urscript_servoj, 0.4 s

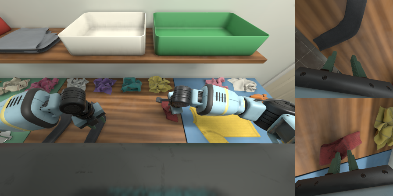R joints 82 37 -84 115 46 -85 -21, 460 -140 846, 32 -1 -95, 94 15 32, 20. L joints 77 60 -75 133 69 -90 111, 340 248 881, 0 0 -100, 65 -76 0, 41. Torso joints 457. Base. Head 0 54. Camera 156 0 1363, 58 0 -81, 0 -100 0
servoj([1.4301, 0.6535, -1.4728, 2.0090, 0.8039, -1.4854, -0.3637]) # right
rq_move(208) # right
servoj([1.3515, 1.0557, -1.3092, 2.3188, 1.2039, -1.5763, 1.9293]) # left
rq_move(159) # left
set_torso([0.457])
set_base([0.000, 0.000, 0.0000])
set_head([0.0016, 0.9491])

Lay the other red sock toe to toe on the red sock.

servoj([1.4763, 0.5635, -1.4395, 1.7704, 0.9689, -1.4589, -0.5578]) # right
set_base([0.000, 0.000, -0.0001])
